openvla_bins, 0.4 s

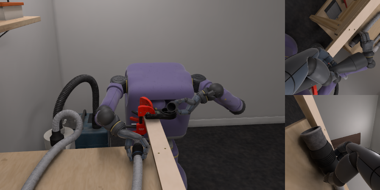R -16 236 938, 20 95 -23, 96 -24 -17, 35, tips 14 12 106, 26 62 107, 7 62 107. L 158 44 1129, -97 -18 -13, 21 -96 -20, 8, tips 17 -29 105, 26 -53 106, 7 -53 106. Camera 1491, 1 -93 -36

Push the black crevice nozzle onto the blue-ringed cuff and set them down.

128 119 125 127 130 127 63 128 129 127 128 127 127 128 127 128 127 128 128 131 128 128 0 128 128 128 128 128 128 128 128 128
